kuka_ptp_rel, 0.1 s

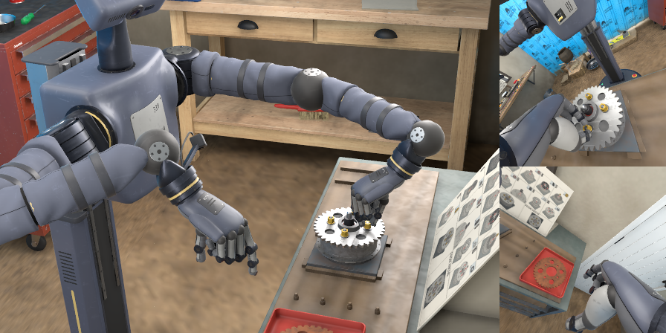R joints 120 80 -100 127 78 -77 48, 460 -323 1102, 0 0 -100, 100 0 0, 56, tips 15 -1 125, 15 95 126, 6 44 74, -10 40 65, -22 39 59. L joints 89 7 -94 33 125 -107 -120, 587 81 969, -1 -2 -100, 87 49 -1, 1, tips 15 -35 124, 17 -58 125, 6 -44 65, -9 -41 57, -21 -41 53. Torso joints 691. Base. Camera 939 -1208 1826, -38 79 -48, 91 42 -4

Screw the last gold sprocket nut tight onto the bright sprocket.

R: GRIP(56.2)
L: PTP_REL {A1 -0.07, A2 -2.22, A3 -0.42, A4 -3.62, A5 -1.35, A6 -2.35, A7 -4.32}
L: GRIP(0.5)
L: SET_ring({ring_x -0.9, ring_y -1.2, ring_z -1.0})
